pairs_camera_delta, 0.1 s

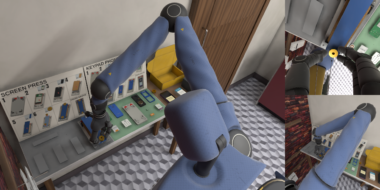R -217 221 1184, -9 72 69, 50 -57 66, 30, tips 0 -27 176, 15 25 178, -15 25 178. Base. Camera 1057, 9 -72 -69

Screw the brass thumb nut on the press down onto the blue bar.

position x=+1 y=+0 z=-1 rotation rx=+2.1 ry=-17.4 rz=-16.4 grip=-1 thumb thumb_x=+0 thumb_y=+0 thumb_z=+0 index index_x=+0 index_y=-1 index_z=+0 middle middle_x=+0 middle_y=+0 middle_z=+0 | base forward=+0 left=+0 turn_left=+0.0
